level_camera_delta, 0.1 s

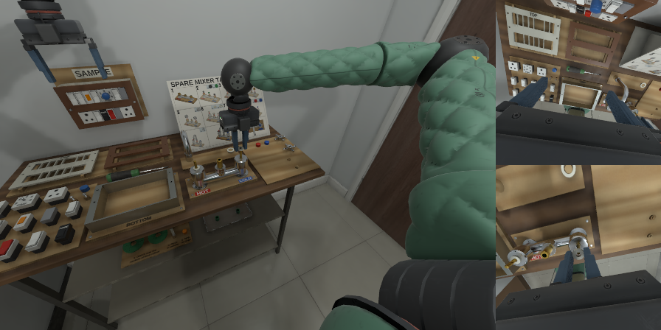R -24 321 504, 1 100 0, 91 -1 40, 21. L -471 118 545, 0 100 0, 92 0 39, 110. Base. Head -23 38. Camera 1294, 0 62 78, 100 0 0

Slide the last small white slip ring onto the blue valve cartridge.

R500505500500500500496 L500500500500500500500 B500500500
